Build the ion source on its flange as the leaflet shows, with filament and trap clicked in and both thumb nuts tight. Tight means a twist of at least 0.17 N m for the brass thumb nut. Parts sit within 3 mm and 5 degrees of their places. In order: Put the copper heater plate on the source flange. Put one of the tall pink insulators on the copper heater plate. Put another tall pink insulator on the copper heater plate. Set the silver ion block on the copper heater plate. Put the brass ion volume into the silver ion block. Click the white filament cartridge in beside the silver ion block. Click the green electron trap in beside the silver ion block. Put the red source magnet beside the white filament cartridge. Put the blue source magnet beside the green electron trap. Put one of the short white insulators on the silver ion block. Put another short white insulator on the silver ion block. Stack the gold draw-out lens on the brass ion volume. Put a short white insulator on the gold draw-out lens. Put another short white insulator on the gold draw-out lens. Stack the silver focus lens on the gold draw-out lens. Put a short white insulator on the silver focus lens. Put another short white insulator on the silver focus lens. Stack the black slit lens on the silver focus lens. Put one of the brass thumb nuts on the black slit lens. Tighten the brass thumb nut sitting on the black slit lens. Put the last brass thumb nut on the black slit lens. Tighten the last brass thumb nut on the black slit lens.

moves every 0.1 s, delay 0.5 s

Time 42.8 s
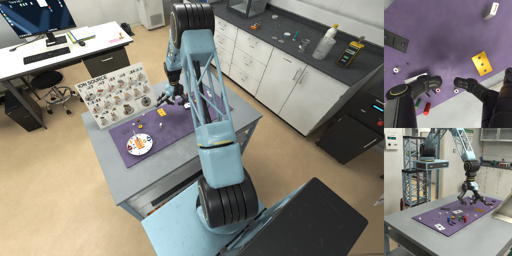C552 R476711467500600499400500507023t500476658i530624657m500522660r470624657e502561391

hold
hold
hold
hold
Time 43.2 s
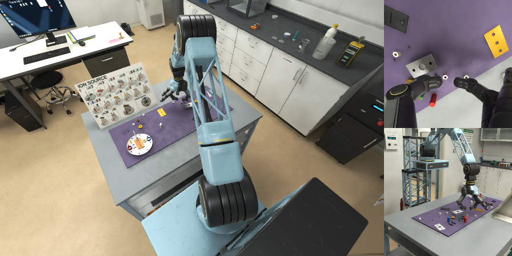C552 R481714478500600499401500511023t500476658i530624657m500522660r470624657e504568396

hold
R500500500500504500500
R500500500500509500500
R500500501500514500500
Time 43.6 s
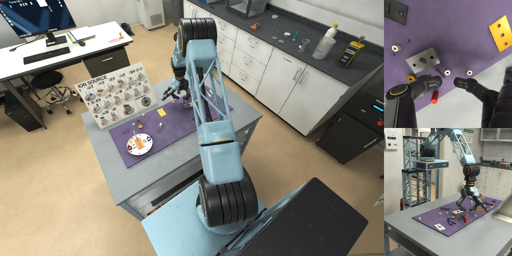C552 R482714481500600500401500511023t500476658i530624657m500522660r470624657e505569397

R500500500500517500500e488500497
R500499500500519500500
R499499500500520500500
R500499500500520500500
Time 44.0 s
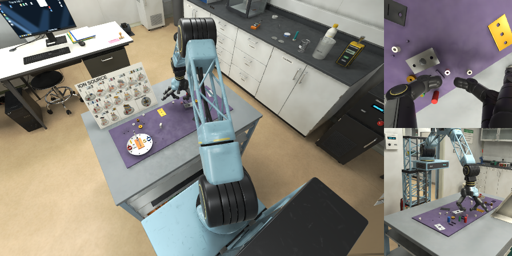C552 R482715481500600500402500519023t500476658i530624657m500522660r470624657e504569396

R501500500500519499500
R500500500500519499500
R500500500500519500500
R500500500500520500500
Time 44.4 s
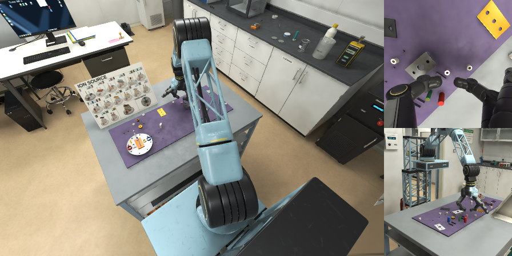C552 R482714481499600500409500542023t500476658i530624657m500522660r470624657e500569395

R501500500500520500500
R499500500500519500500
R500500499500519500500
R501500500500520500500
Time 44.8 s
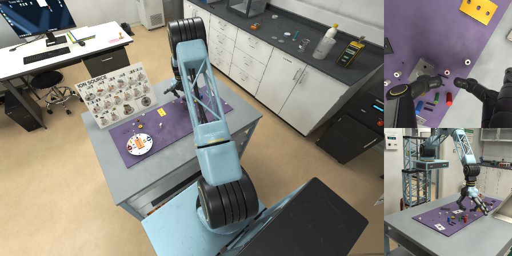C552 R482714481500600500424500565023t500476658i530624657m500522660r470624657e496569395

R501500500500520500500
R499500500500519500500
R500500500500519499500
R500500500500519500500
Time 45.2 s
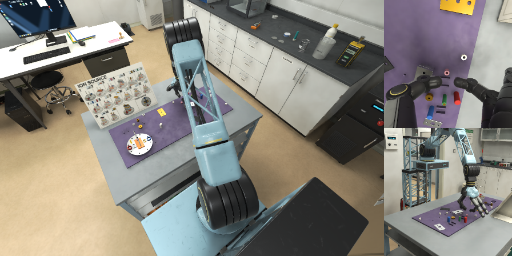C552 R482714481500600500445500583023t500476658i530624657m500522660r470624657e493569394

R501500500500518500500
R500500499500515500500
R500499499500513500500
R500499500500511500500
